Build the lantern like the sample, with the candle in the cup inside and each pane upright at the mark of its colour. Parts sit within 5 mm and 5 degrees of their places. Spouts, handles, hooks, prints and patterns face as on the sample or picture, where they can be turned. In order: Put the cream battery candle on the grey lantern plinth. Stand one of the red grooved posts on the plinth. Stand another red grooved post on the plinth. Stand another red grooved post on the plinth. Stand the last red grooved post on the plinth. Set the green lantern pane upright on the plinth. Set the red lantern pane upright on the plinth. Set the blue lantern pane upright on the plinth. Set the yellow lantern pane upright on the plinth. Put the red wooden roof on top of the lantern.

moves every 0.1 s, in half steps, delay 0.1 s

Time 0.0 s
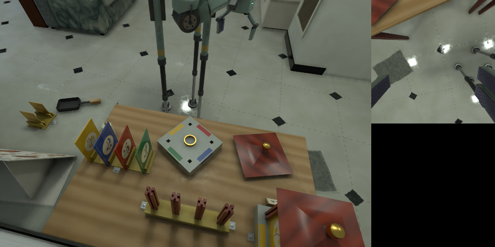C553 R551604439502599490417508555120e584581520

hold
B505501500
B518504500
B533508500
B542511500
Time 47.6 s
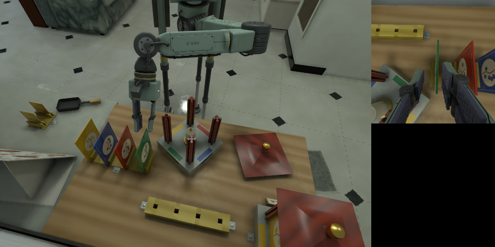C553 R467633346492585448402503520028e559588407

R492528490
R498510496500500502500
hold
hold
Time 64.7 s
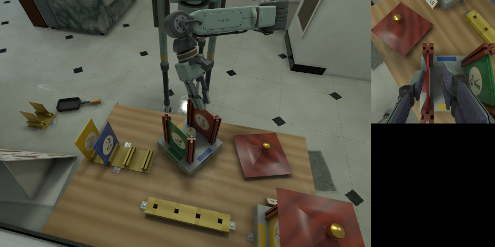C553 R514622366535586462426500432028e577580427

R398486485500530500500
R390492485500536500500e439498445
R386496485500538498500
R386500483500538500500
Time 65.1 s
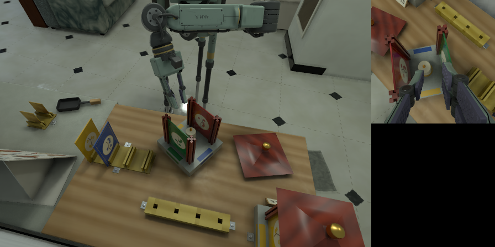C553 R493619363526586456413501450028e565577417

R386500483498540500500
R390500485498540500500
R386500485498540500500
R386506485498538500500
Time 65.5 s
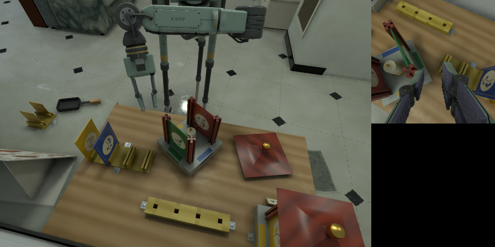C553 R472619360515586450404502473028e551576407

R390514485498538500500e436520465
R392526485500540502500
R398540485500538502500
R410560485498534502500
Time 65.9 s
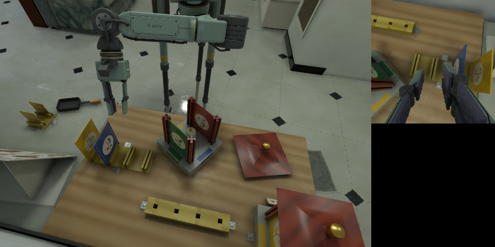C553 R445623356499586448400502505028e536579399

R424572487498528500500
R452566485498516500500
R474548486
R492528490500502502500
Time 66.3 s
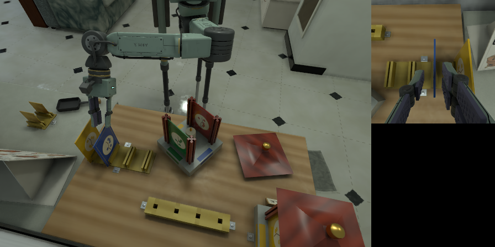C553 R431636352492585448402503521028e527587394

hold
R502502498
hold
R500502498
R500514492
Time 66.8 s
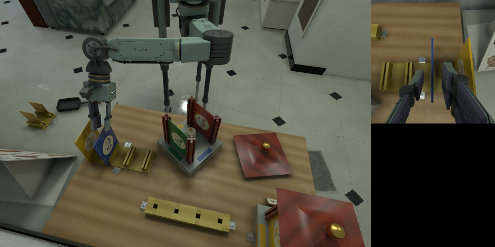C553 R430638352490585448402502521028e526589393

R500526484
R498538476
R496542474498500500472
R496538478
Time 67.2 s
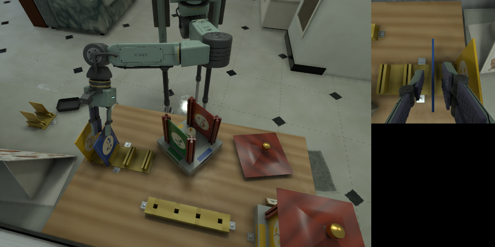C553 R430643348490585448402502521028e526592392

R496526484
R498512492
R500504496
hold
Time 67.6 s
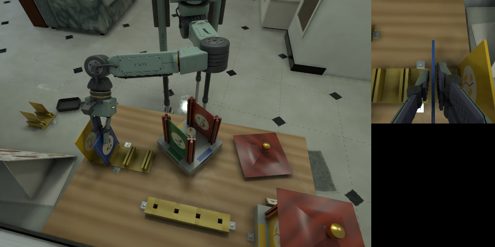C553 R429649345491585448402502521008e525595391

hold
hold
hold
R500482500
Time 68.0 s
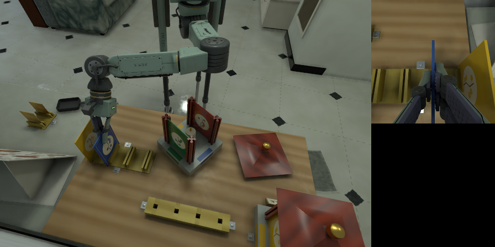C553 R429649345491585448402502521003e525595391

R500460500
R506432500
R514416502
R534410500500504500500
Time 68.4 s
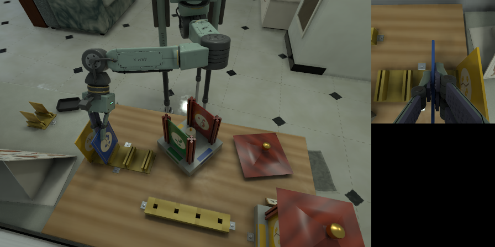C553 R430641345491585448402502521003e525591392

R554414497500510500500
R564420497502514502500
R566420499500518502500
R568420499500520500500
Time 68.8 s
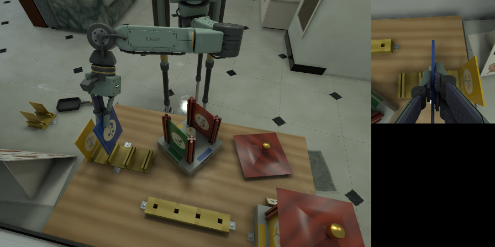C553 R440623345487585449404502527003e535584397

R570422497500520500500
R574426497500520500500e560500527
R580434497500520500500
R588446497500518500500
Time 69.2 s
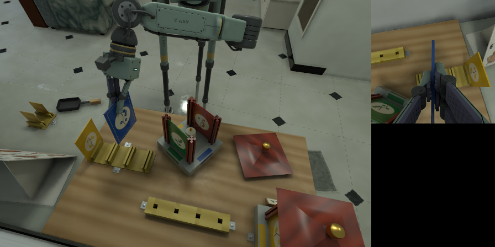C553 R455606345479585451409501542003e549582403

R594458497500518500500
R598472497502520500500
R602482497502520500500
R606490497500520500500
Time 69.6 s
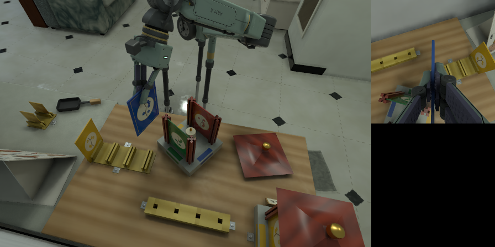C553 R474597345472585455416501554003e563585411

R606494499500520500500
R602496499502520500500e546542531
R602498497500518500500
R600506497500514500500
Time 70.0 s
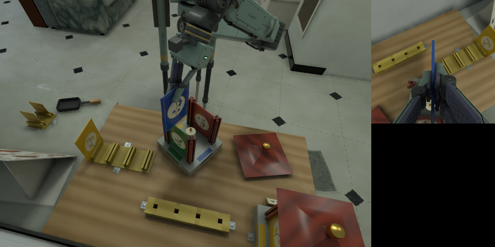C553 R497595345465585460425500566003e575593419

R588512499500510500500
R562520499
R536526498502502498500
R514520500
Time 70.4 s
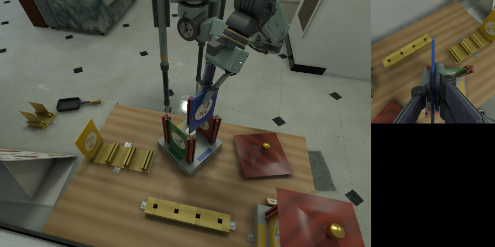C553 R515597345461584463431500572003e582600426

R504508500
hold
hold
R500500500498500500500
R502504502
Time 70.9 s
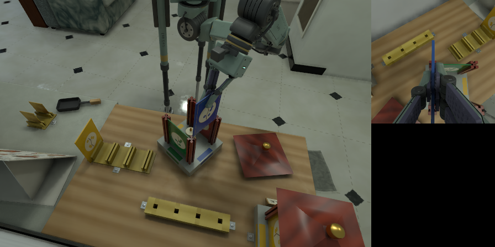C553 R517600345462585464431500572003e583601426

R504506502
R502508502
R500510500
R500510500
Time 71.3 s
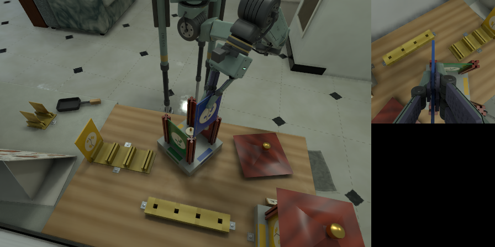C553 R517601345462585463431500572003e584602427

R500508500
hold
hold
hold
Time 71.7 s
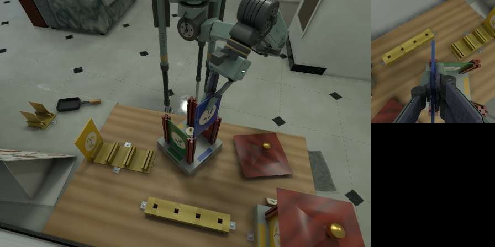C553 R517603345462585463431500572003e584604427

R500516500
R500534500
R500560500
R500578500
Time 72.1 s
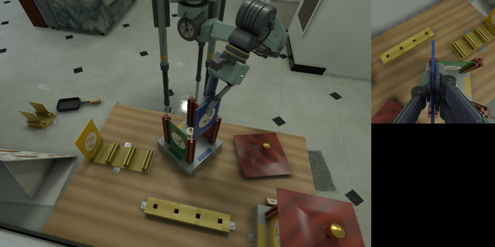C553 R517606345462585463431500572003e585606428

R500588500
R500592502
R500586502e508560518
R502576500e504554514
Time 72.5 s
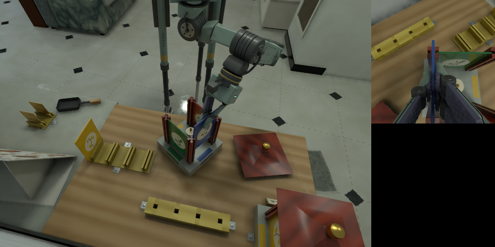C553 R517627345462585463431501572003e587617431

R500558500
R500538500500500498500
R500526500
R500520502500500500516
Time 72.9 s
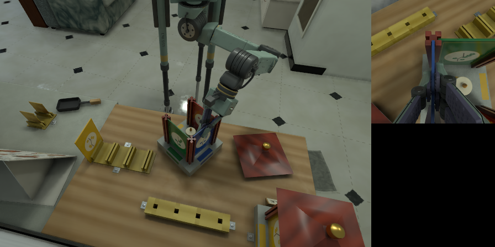C553 R517638345462585463431501572003e588626434

R500512500
hold
hold
hold
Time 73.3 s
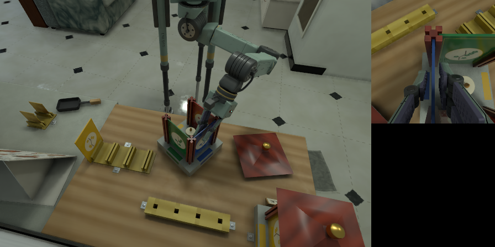C553 R517640345462585463431501572022e588628434

hold
hold
hold
hold
R500478500
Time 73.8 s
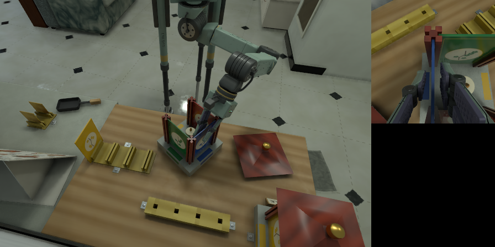C553 R517640345462585463431501572022e588628434

R500454500
R496426502
R488412502500500500506
R460426505500498500500
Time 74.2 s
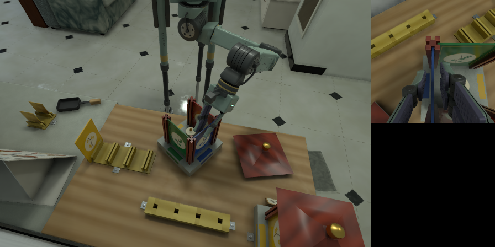C553 R517631345462585463431501572022e588622432

R432452509500494500500
R406476513500490500500
R396486513502484500500e461466450
R390492515502480500500
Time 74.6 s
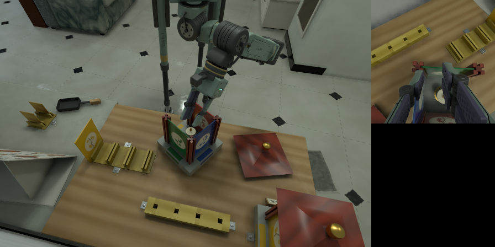C553 R504620346464585461428501569028e583611425

R386496515500480500500
R386500515500480502500
R386498515502480502500
R388500515502480502500
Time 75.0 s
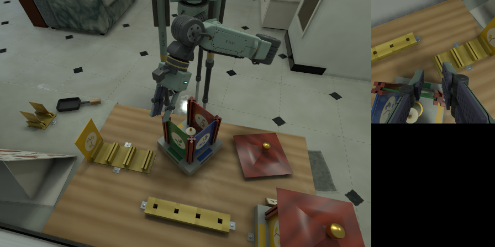C553 R480619349470585457419500558028e572603414

R388500515500480502500
R388500515500480502500e405464451
R388500515500480500500e395468453
R390506515500480500500
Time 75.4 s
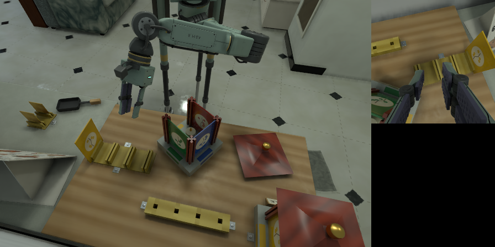C553 R456619352476585454411499545028e554593402

R390514515500480502500
R392528515502480502500
R398542513500480502500
R410558511500482502500
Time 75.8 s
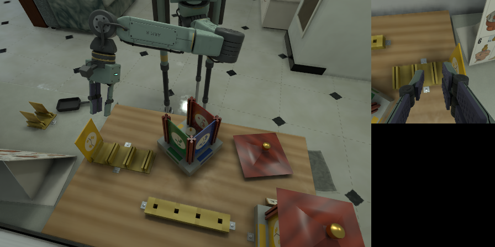C553 R432622355483586451405499531028e531588394

R424568507500486502500
R448562499
R468552492
R488528492500500500500
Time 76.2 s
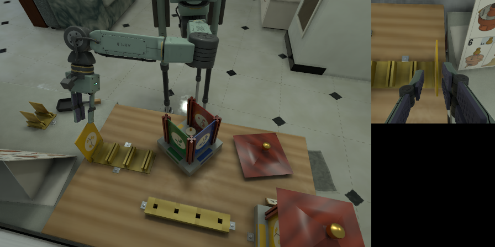C553 R416634356487586450402498521028e513591391

hold
hold
hold
R500514492
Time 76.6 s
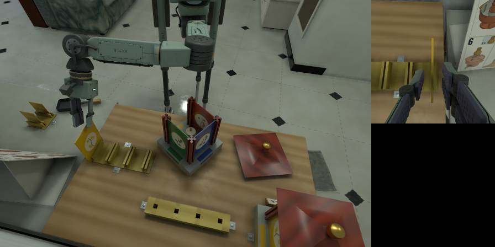C553 R414638355488586450402498521028e512593390

R498528484
R496540476
R496542474500502500472
R496538478
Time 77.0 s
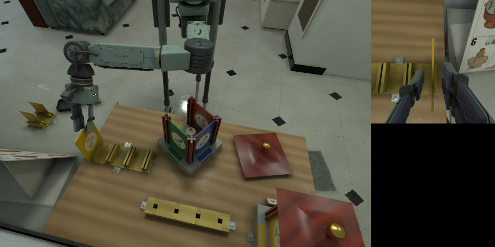C553 R414643352488586450402498521028e511596390

R496528484
R496514492
hold
hold
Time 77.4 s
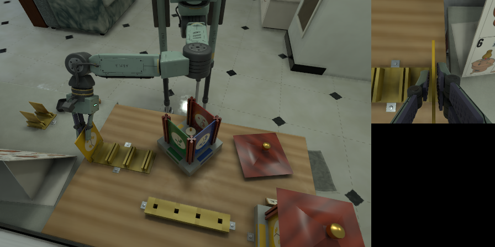C553 R413649348487586450402498522007e511599389

hold
hold
hold
R502480500
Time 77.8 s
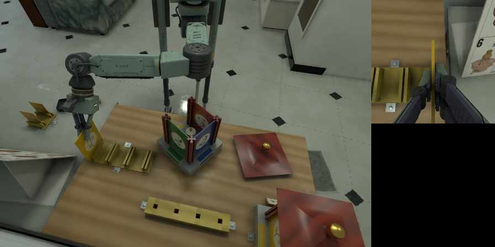C553 R413649348487586450402498522003e511599389

R504456500
R510428502
R522412504
R546412509500506500500
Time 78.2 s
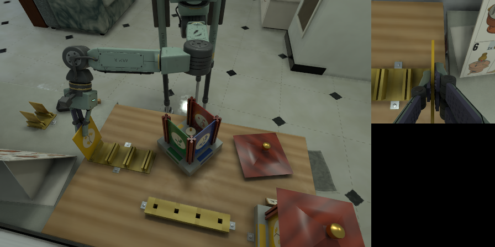C553 R414641349487586450402498522003e512595390

R566424513500512500500
R580428515500518500500
R582432517500522498500e590488519
R586434519500522498500
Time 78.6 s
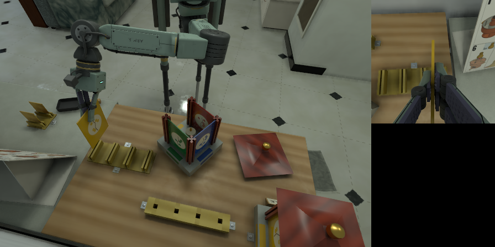C553 R426624351483585451404498529003e525588393

R588440519500522498500
R592442519500522498500
R594448519502522500500
R596454519502524500500
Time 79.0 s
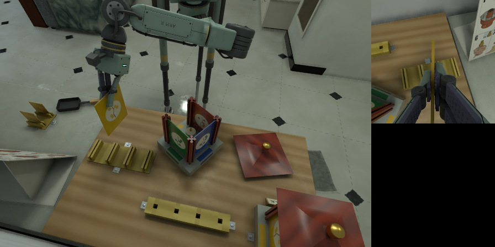C553 R445610356476585454411499545003e544587399

R598458521500524498500
R602462521500522498500e579528541
R600466521500522498500
R600470521500522498500
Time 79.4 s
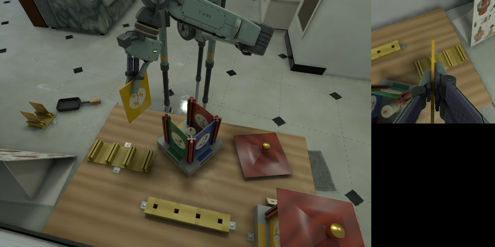C553 R463602360470585458418499558003e562590408

R602474521500522498500
R598484521502518500500
R590496517502512500500
R562516511
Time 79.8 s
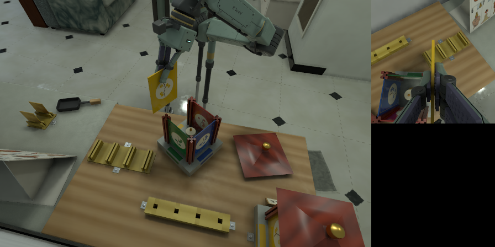C553 R487596365463586463429500570003e576597418

R532530506e520534516
R512524502
R502510500
hold
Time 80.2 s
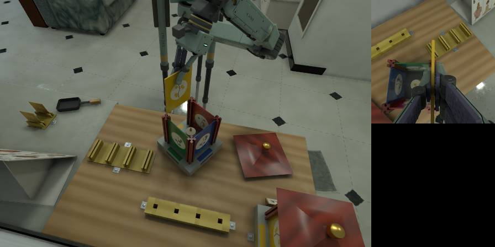C553 R496600367463586464431500572003e581604423

R500500500500502500500
hold
hold
hold
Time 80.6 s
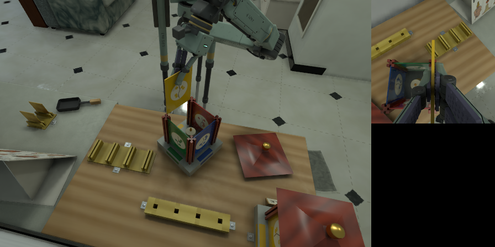C553 R496600367463586465431500573003e581604423

R500502500498498498500
R500506502
R500506502
R502506500
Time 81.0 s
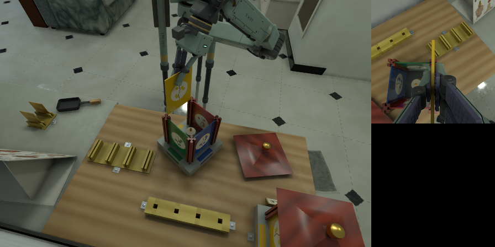C553 R496601367464586464431501572003e581604423

R500508500
R500508500
R500508500
R500506500
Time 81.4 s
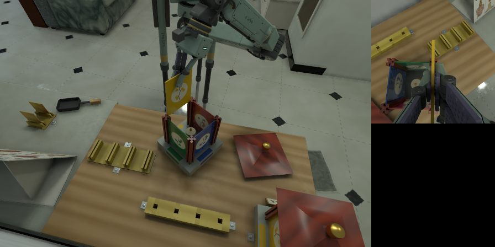C553 R496602367464586464431501572003e581605423

hold
hold
hold
R500516500
R500536500
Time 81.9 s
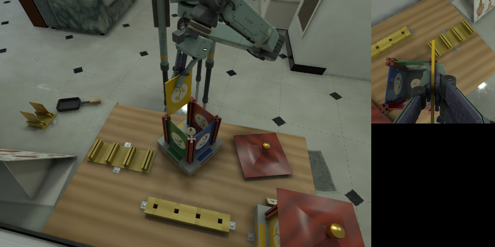C553 R496603367464586464431501572003e582605424

R500560500
R500578500
R500590502
R500592502e510568518
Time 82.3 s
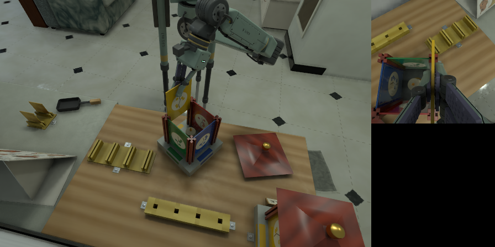C553 R496615367464586464431501572003e584613426

R502586500e506564518
R500578500500500498500e506554518
R500554502
R500536502
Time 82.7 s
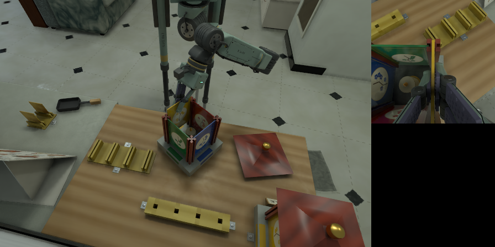C553 R496633367464586464431501572003e585627430

R502526500
R500522500500500500516
R500512500
hold
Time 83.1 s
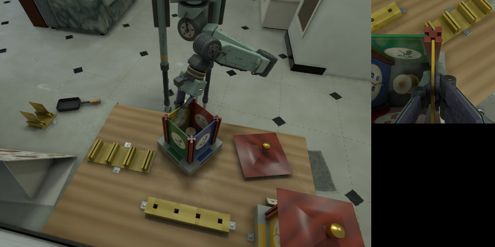C553 R496640367464586464431502572004e586631432

hold
hold
hold
hold
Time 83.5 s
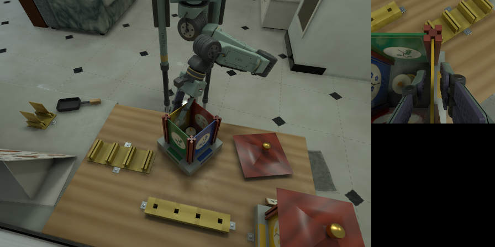C553 R496641367464586464431502572022e586631432

hold
R500480500
R500456500
R502428500
R508414498500500500534
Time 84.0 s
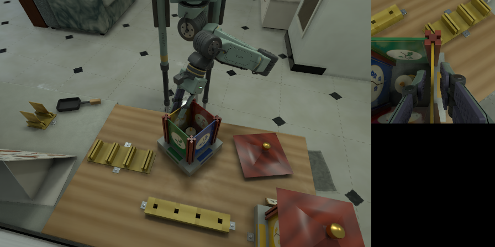C553 R496636367464586463431502572022e586628430

R528424494500498500500
R550450489500492500500
R568472487500478502500
R574486485500468500500e520496534
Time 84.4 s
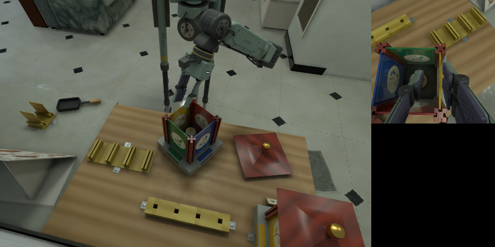C553 R502621366465586463429502570033e587618430

R574494485500464500500
R572496485500462500500
R572498487500460500500
R570498487500460500500
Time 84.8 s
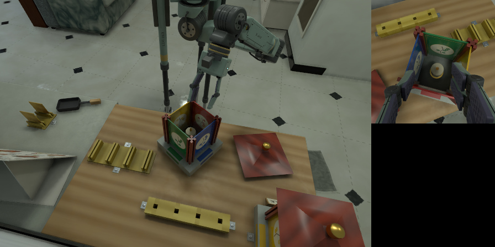C553 R517619364475586455413501550056e591617438

R572502487500460500500
R572506485500462500500
R570510485500462500500
R570514487500460500500
